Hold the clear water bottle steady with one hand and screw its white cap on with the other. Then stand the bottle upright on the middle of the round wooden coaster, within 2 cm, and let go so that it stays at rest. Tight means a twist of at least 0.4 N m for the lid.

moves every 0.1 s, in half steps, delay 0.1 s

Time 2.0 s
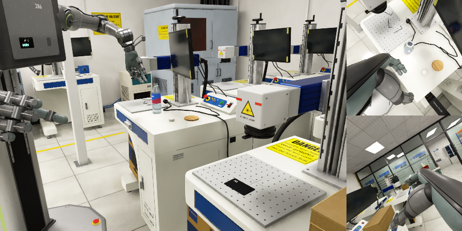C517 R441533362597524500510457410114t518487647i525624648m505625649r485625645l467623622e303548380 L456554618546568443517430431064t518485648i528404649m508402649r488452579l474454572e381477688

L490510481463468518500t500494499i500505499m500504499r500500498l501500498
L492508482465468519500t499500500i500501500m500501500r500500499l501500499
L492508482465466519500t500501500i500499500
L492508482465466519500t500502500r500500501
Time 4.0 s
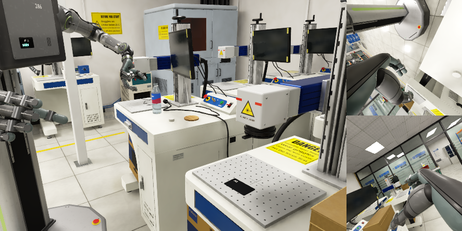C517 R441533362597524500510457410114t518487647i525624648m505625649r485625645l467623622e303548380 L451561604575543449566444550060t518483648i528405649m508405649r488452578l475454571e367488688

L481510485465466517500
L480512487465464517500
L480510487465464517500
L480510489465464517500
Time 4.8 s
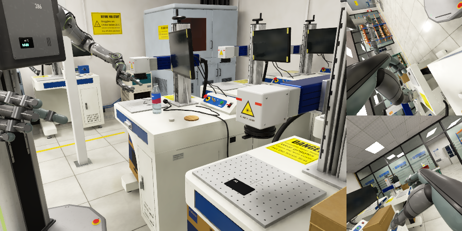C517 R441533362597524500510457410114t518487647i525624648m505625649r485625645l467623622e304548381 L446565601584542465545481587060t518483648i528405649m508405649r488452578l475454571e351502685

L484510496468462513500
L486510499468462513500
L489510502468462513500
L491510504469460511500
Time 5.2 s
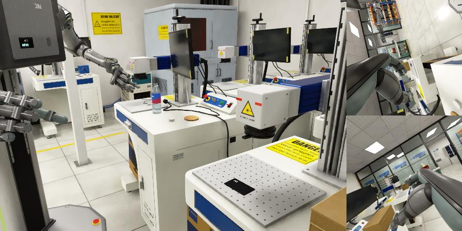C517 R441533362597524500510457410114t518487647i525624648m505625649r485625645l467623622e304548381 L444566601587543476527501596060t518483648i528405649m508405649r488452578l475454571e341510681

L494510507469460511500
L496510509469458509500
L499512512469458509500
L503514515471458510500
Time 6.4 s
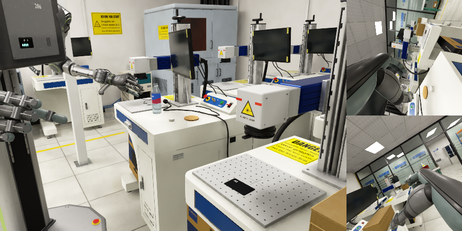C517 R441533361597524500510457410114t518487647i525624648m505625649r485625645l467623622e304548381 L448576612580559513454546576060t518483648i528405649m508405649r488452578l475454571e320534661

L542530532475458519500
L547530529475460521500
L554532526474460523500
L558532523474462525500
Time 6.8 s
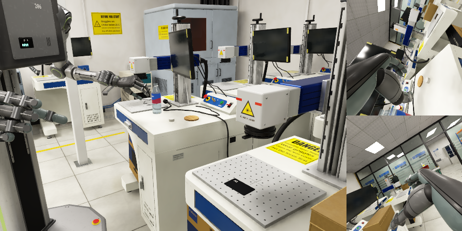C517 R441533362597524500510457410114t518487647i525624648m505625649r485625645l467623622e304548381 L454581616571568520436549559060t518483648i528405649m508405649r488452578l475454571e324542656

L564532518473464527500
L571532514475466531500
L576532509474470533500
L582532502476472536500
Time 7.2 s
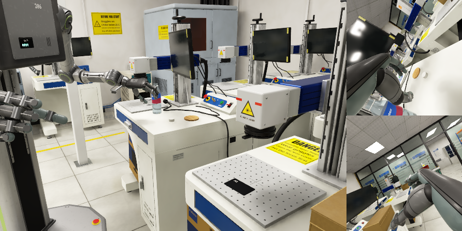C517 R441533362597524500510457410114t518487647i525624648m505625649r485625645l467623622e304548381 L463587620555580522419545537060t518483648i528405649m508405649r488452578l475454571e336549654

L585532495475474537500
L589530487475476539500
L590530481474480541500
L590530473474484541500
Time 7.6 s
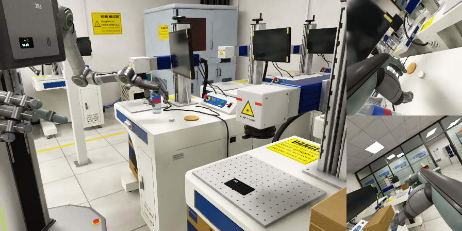C517 R442533362597524500510457410114t518487647i525624648m505625649r485625645l467623622e304548381 L478594619531594516406529516060t518483648i528405649m508405649r488452579l475454571e356555652

L587534466474488541500
L578534464477490538500
L565530465480494533500
L545520473487496524500
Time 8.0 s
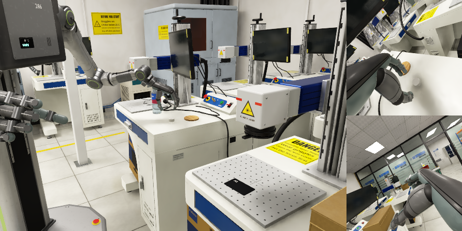C517 R442533362597524500510457410114t518487647i525624648m505625649r485625645l467623622e303548380 L490600613509600504401508507060t518483648i528405649m508405649r488452579l475454571e379558646

L524510483
hold
hold
L498498500500500500500
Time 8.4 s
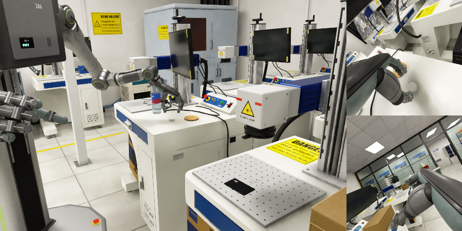C517 R442533362597524500510457410114t518487647i525624648m505625649r485625645l467623622e303547380 L494603610500600500400500506060t518483648i528405649m508405649r488452579l475454571e389559642

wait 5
L498498502
hold
L498496502
hold
L498498502
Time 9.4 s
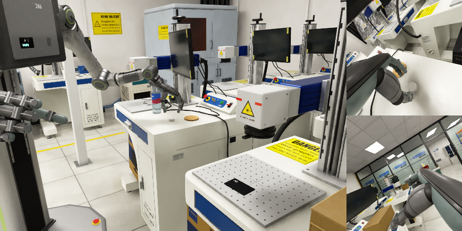C517 R441533362597524500510457410114t518487647i525624648m505625649r485625645l467623622e303547380 L494602610500600500400500506060t518483648i528405649m508405649r488452579l475454571e389559642

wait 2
L498516502t500498500i500502500m500502500
L499534504t500495500i500505500m500505500
L499556504t500495500m500505500
L499568504t500496500i500505500m500505500
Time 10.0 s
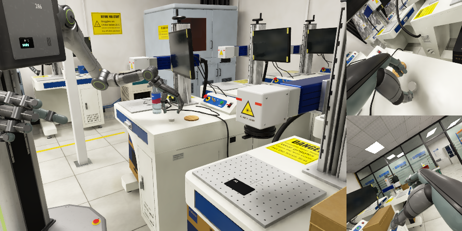C517 R441533362597524500510457410114t518487647i525624648m505625649r485625645l467623622e303547380 L494604610500600500400500506056t518481648i528408649m508408649r488452579l475454571e388560641

L500566502t500496500i500505500m500505500
L500552502i500505500m500505500
L498532502t500496500i500505500m500505500
Lt500496500i500505500m500505500
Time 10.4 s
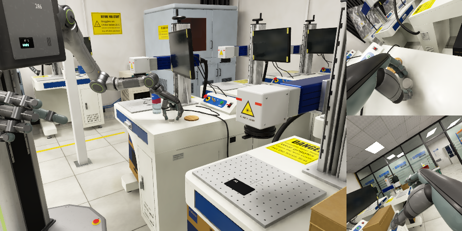C517 R441533362597524500510457410114t518487647i525624648m505625649r485625645l467623622e303547380 L495615610500600500400500506044t518476648i528414649m507414649r488452579l475454571e387563637

Li500505500m500505500
Lt500496500i500505500m500505500
Lt500495500i500505500m500505500
Li500505500m500505500
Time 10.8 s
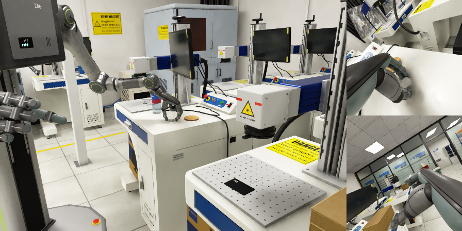C517 R441533361597524500510457410114t518487647i525624648m505625649r485625645l467623622e303548381 L494615610500600500400500506038t518475648i528419649m507420649r488452579l475454571e387563636

Lt500494500i500506500m500505500
Lt500493500i500506500m500505500
Lt500492500i500506500m500505500
Lt500491500i500506500m500505500
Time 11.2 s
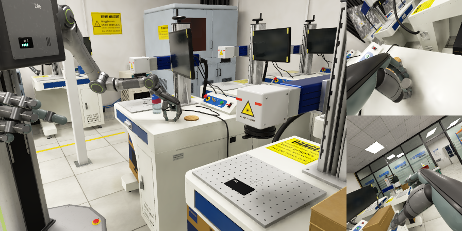C517 R441533361597524500510457410114t518487647i525624648m505625649r485625645l467623622e303548381 L494615610500600500400500506030t518475649i528426650m507427649r488452579l475454571e387563636

Lt500496499i500507499m500500499
Lt501485497i499505498m500504498r500500499l500500499
Lt502475494i498508497m499509496r500500497l500500497
Lt503466490i497512495m499512495r500500496l501500497
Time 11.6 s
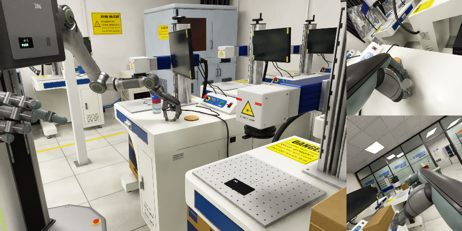C517 R441533361597524500510457410114t518487647i525624648m505625649r485625645l467623622e304548381 L495615610500600500400500506027t517475649i529430650m508430649r488452578l475454570e387563636

L497508503r500500496l501499497
L497494505500496498500i498514495m500512495r500500497l501499497
L494474509501490496500r500500497l501499497
L491442514503482495500t504470491r500499497l500500497
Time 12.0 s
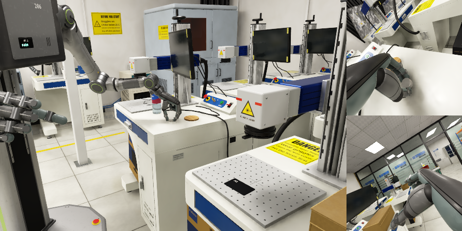C517 R441533361597524500510457410114t518487647i525624648m505625649r485625645l467623622e303548381 L494615610500600500400500506024t517471648i529429649m507430649r488453574l475453566e387563636

L486408517504476491500t503477495i497512496m499510496r500499497l500500497
L480386526505468489500t503477494m499510495r500499497
L474376533507464489500t503474493i497513495m499512494r499499497l500499498
L470376542507460487500t504471492i497515495m499513494
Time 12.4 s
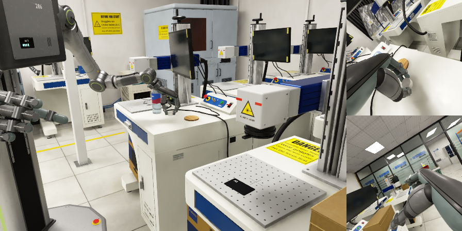C517 R441533362597524500510457410114t518487647i525624648m505625649r485625645l467623622e303547380 L493604613504600502400504494024t517471648i529429650m507430649r489452570l475453563e385561641

L466378552507458487500t504470491i497516494r499499498l500499499
L460388561507456487500r500498499l500499499
L454396568507454487500t503470491i496516494r500498499l500499499
L450404575507454487500
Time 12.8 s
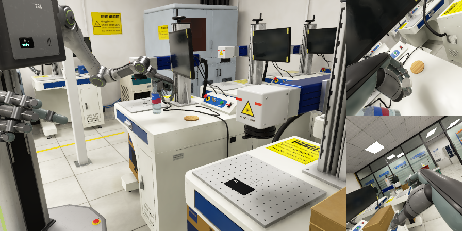C517 R441533361597524500510457410114t518487647i525624648m505625649r485625645l467623622e303547380 L489587619510599506404511475023t518471648i530429650m506431649r488451567l474451561e384554650

L448410578507454485500
L447416580509454486500
L447422580509454488500
L449434581509454488500
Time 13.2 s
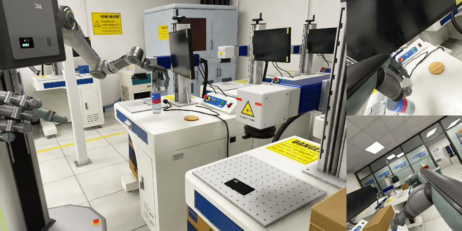C517 R441533362597524500510457410114t518487647i525624648m505625649r485625645l467623622e303547380 L481570633516598514416521450023t518471648i529429650m506431649r488449567l474450560e381544661

L450450579509454488500
L452472577509454488500
L454490570507456487500
L462504559507462489500t502470491
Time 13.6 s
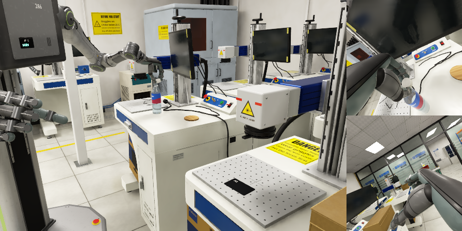C517 R441533362597524500510457410114t518487647i525624648m505625649r485625645l467623622e303547380 L474562646519596522433529432023t518471648i529429650m506431649r488449567l474450560e379534669

L469510546506470493500
L481508529
L488504516502490498500
Lt501478494i497513495m501509496r500499499
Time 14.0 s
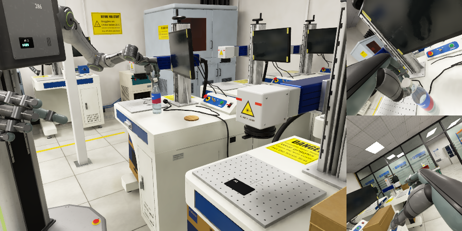C517 R441533362597524500510457410114t518487647i525624648m505625649r485625645l467623622e303548380 L469562654519594528447534422023t518471648i529429650m506431649r488449567l474450560e376535669

Lt501479495
Li498512496
L498498500
hold
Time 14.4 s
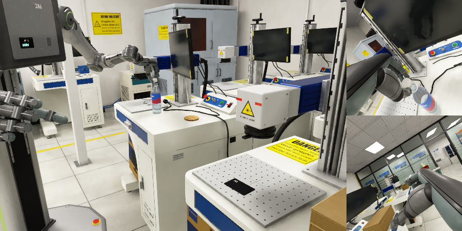C517 R441533362597524500510457410114t518487647i525624648m505625649r485625645l467623622e303548380 L468563655519594528449534421024t518472649i528429649m508431649r488449566l474450560e376535669

L501498496
L501498494
L501502494
L501508496
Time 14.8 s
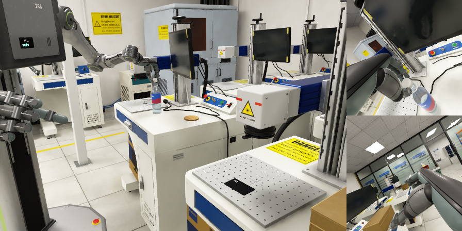C517 R441533362597524500510457410114t518487647i525624648m505625649r485625645l467623622e303548380 L468563654519594528449534421024t517472649i529429649m508431649r488448566l474450560e376536669

L500514498
L500516500
L501510504
L504506509498500500500
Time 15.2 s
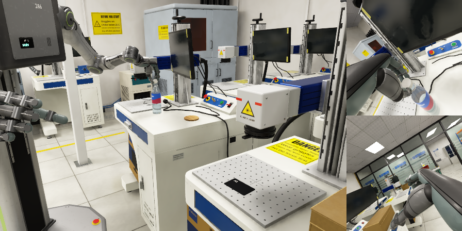C517 R441533362597524500510457410114t518487647i525624648m505625649r485625645l467623622e303548380 L469565654518594528449534421024t517472649i529429649m508431649r488448566l474450560e376538667

L506502512488500506500
L505502513478500514500
L505502513469502520500t502476494i497512496
L505504513464500523500t502473492i497513495m499510495
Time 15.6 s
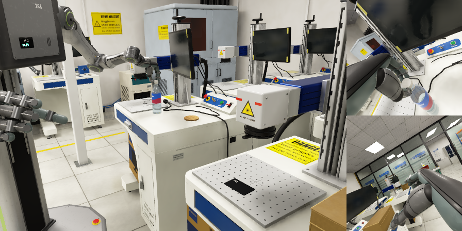C517 R441533362597524500510457410114t518487647i525624648m505625649r485625645l467623622e303547380 L470566655516596524448529420024t517472649i529429649m508431649r488448566l474450560e377534670

L504504511464500523500t503470492i497515495m499512495
L502506509467500521500t503469491i497515494m499512494
L501508504476500515500
L498510500t503470491i497516494m499513494
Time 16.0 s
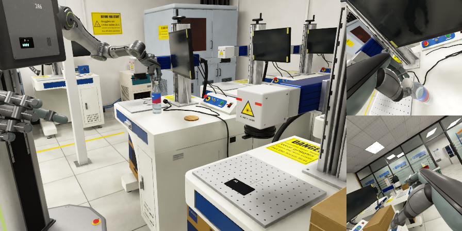C517 R441533362597524500510457410114t518487647i525624648m505625649r485625645l467623622e303548381 L470567656505600508445510417024t517471648i529429650m508431649r488448566l474450560e381518678

L496508499t502473493i498514495m499511495
Lt503471492i497515495m499512495
L496506499t503470491m499513494
Li497516494
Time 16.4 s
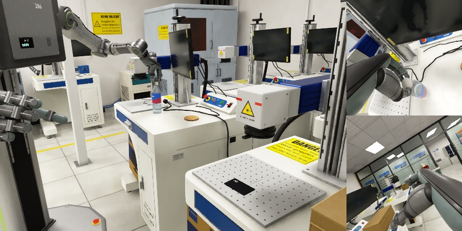C517 R441533362597524500510457410114t518487647i525624648m505625649r485625645l467623622e303547381 L470568656500600500445500416024t517471648i529429649m507431649r488448566l474450560e382514680

hold
hold
L496502499t501484497i498508498m500506498
L496500499t500499500i499500500m500500501
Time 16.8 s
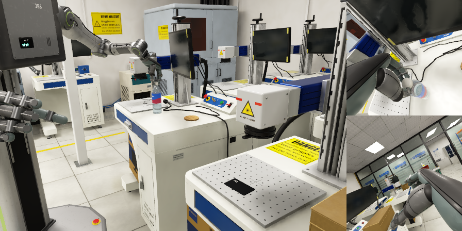C517 R441533362597524500510457410114t518487647i525624648m505625649r485625645l467623622e303548381 L470568656500600500445500416023t517471648i529430649m507431649r488448566l474450560e382514680

Lt500501500i499499500m500499500
L498500502
L496504501497496493500t500500499i500499500m500499500
L496506501495494485500i500499500m500499500
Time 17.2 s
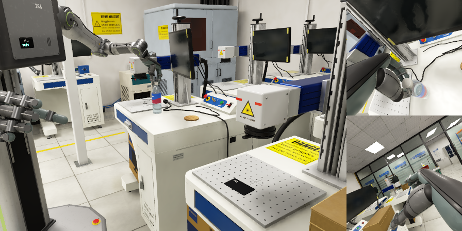C517 R441533362597524500510457410114t518487647i525624648m505625649r485625645l467623622e303548380 L470568656500600500445500416027t517474649i528428650m507430649r488448566l474450560e382514680

L492512500493488476500t500504500i500495500m500494500r500500501
L490520500491486469500t500506500i500487499m500486500r500501502l500501502
L490528500489484465500t501507500i500486499m500485500r500503507l501502506
L490534500488482460500t501507500i500488500m500487500r500502504l500502504
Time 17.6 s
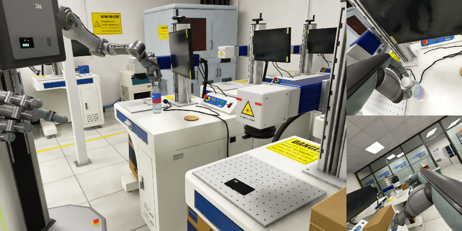C517 R441533362597524500510457410114t518487647i525624648m505625649r485625645l467623622e303547380 L470570656511599497450503414037t517477648i528421649m507422649r488449567l474451561e377513681

L490538500487480458500t500507500i500490500m500490500r500502507l501501506
L490544498487480458500t500509500i500491500m500490500r500501506l501501505
L490546498487480458500t500510500i500490500m500490500l501501505
L490548498487482458500t500510500i500490500m500490500l500500502
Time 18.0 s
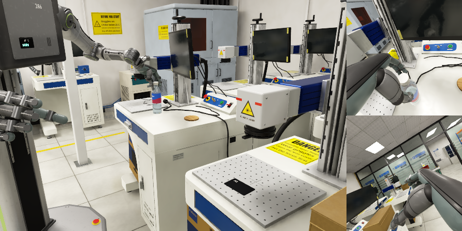C517 R441533362597524500510457410114t518487647i525624648m505625649r485625645l467623622e303547380 L470576656532594492460506409063t518486648i528406649m507406649r488452576l475453568e367520679

L488550497487482458500t500509500i500491500m500491500r500500501l500500501
L488552497487480458500t500505500m500494500
L488550497487480458500t500501500
L490548498487480458500t500498500
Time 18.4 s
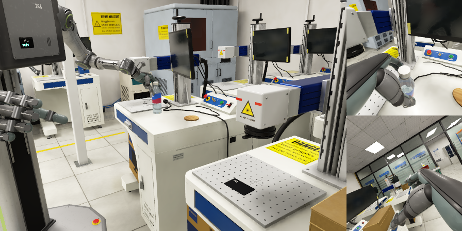C517 R441533362597524500510457410114t518487647i525624648m505625649r485625645l467623622e304548380 L470583655553584490471507405085t518498648i529395649m508395649r488452578l474454571e356533672

L490544498487480458500
L491540496487480458500t500498500
L491534496488482460500
L491530496488482462500
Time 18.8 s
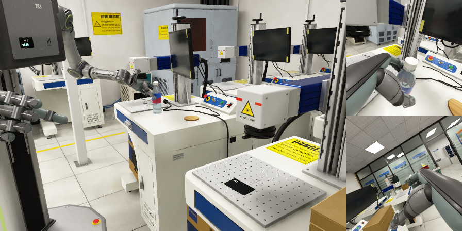C517 R441533362597524500510457410114t518487647i525624648m505625649r485625645l467623622e304548380 L469590655572569491483505402084t518496648i529394649m508394649r488452578l474454571e346545661

L492520498489484467500
L494514499492486474500
L496506499496492483500
hold
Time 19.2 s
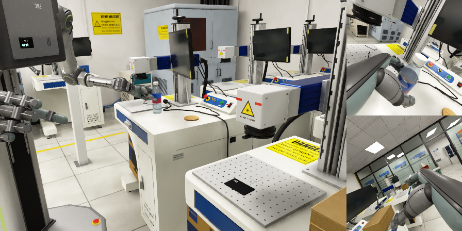C517 R441533362597524500510457410114t518487647i525624648m505625649r485625645l467623622e304548381 L469593655583555494492501400084t518495648i529394649m508394649r488452578l474454571e341553652

L498500500499498496500
hold
hold
hold
